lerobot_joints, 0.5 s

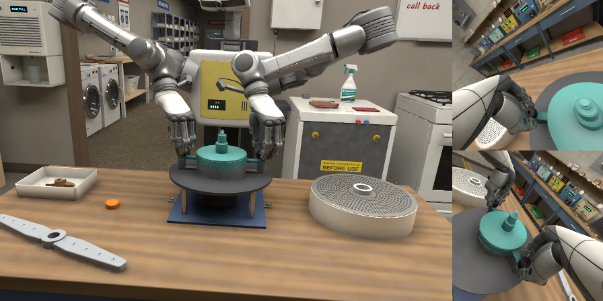R joints 112 65 -107 115 -95 38 -135, 552 -100 975, 0 1 -100, 82 57 0, 21, tips 15 30 135, 26 67 136, 7 68 136, -10 43 71. L joints 105 52 -96 135 73 -94 139, 552 111 975, 0 0 -100, -82 -57 0, 21, tips 15 -30 135, 26 -66 137, 7 -67 136, -11 -43 71. Torso joints 631. Base. Camera 1382 57 1245, -95 -5 -31, -6 100 4
{"right_j1.pos": 112.3, "right_j2.pos": 65.1, "right_j3.pos": -107.0, "right_j4.pos": 114.8, "right_j5.pos": -95.5, "right_j6.pos": 37.5, "right_j7.pos": -135.5, "right_grip.pos": 20, "right_thumb_x.pos": 15.2, "right_thumb_y.pos": 30.3, "right_thumb_z.pos": 134.7, "right_index_x.pos": 26.4, "right_index_y.pos": 67.1, "right_index_z.pos": 136.4, "right_middle_x.pos": 6.6, "right_middle_y.pos": 67.6, "right_middle_z.pos": 136.0, "right_ring_x.pos": -10.4, "right_ring_y.pos": 43.0, "right_ring_z.pos": 70.9, "left_j1.pos": 105.4, "left_j2.pos": 51.7, "left_j3.pos": -95.8, "left_j4.pos": 134.7, "left_j5.pos": 72.7, "left_j6.pos": -93.9, "left_j7.pos": 138.9, "left_grip.pos": 20, "left_thumb_x.pos": 15.1, "left_thumb_y.pos": -29.8, "left_thumb_z.pos": 135.0, "left_index_x.pos": 26.2, "left_index_y.pos": -66.5, "left_index_z.pos": 136.9, "left_middle_x.pos": 6.5, "left_middle_y.pos": -67.2, "left_middle_z.pos": 135.8, "left_ring_x.pos": -10.7, "left_ring_y.pos": -43.3, "left_ring_z.pos": 70.9, "t1.pos": 631.5, "forward.pos": 0.0, "left.pos": 0.0, "turn_left.pos": 0.0}

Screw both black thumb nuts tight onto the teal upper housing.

{"right_j1.pos": 118.4, "right_j2.pos": 54.8, "right_j3.pos": -107.0, "right_j4.pos": 117.1, "right_j5.pos": -105.7, "right_j6.pos": 62.3, "right_j7.pos": -84.2, "right_grip.pos": 3, "right_thumb_x.pos": 17.4, "right_thumb_y.pos": 52.4, "right_thumb_z.pos": 127.7, "right_index_x.pos": 23.8, "right_index_y.pos": 54.3, "right_index_z.pos": 131.6, "right_middle_x.pos": 6.2, "right_middle_y.pos": 57.8, "right_middle_z.pos": 131.0, "right_ring_x.pos": -10.4, "right_ring_y.pos": 43.0, "right_ring_z.pos": 67.9, "left_j1.pos": 101.3, "left_j2.pos": 63.4, "left_j3.pos": -97.7, "left_j4.pos": 139.3, "left_j5.pos": 55.5, "left_j6.pos": -71.1, "left_j7.pos": 103.4, "left_grip.pos": 3, "left_thumb_x.pos": 17.6, "left_thumb_y.pos": -51.8, "left_thumb_z.pos": 128.5, "left_index_x.pos": 24.0, "left_index_y.pos": -55.3, "left_index_z.pos": 132.5, "left_middle_x.pos": 6.5, "left_middle_y.pos": -60.0, "left_middle_z.pos": 132.0, "left_ring_x.pos": -10.7, "left_ring_y.pos": -43.3, "left_ring_z.pos": 66.9, "t1.pos": 630.4, "forward.pos": 0.0, "left.pos": 0.1, "turn_left.pos": 0.0}
